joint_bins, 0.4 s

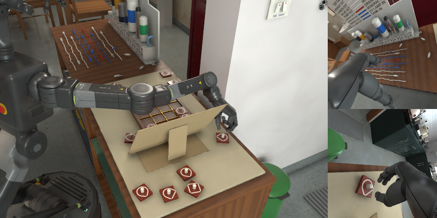R joints 94 67 -90 43 51 -78 50, 441 -773 79, -33 -9 -94, 26 -97 0, 23, tips 15 28 124, 24 66 126, 7 66 125, -10 40 66, -21 39 60. L joints 118 38 -55 98 79 -115 54, 468 185 414, 0 0 -100, -100 0 0, 96, tips 15 12 123, 21 -106 124, 4 -106 125, -13 -107 122, -28 -104 102. Torso joints 205. Base. Camera -521 -1042 926, 68 40 -61, 52 -86 1

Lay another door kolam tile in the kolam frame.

128 127 128 126 128 129 128 61 128 128 128 128 128 128 128 128 128 128 128 128 128 128 128 128 128 128 128 128 128 128 255 128 128 128 128 128 128 128 128 128 128 128 128 128 128 128 128 128 128 128
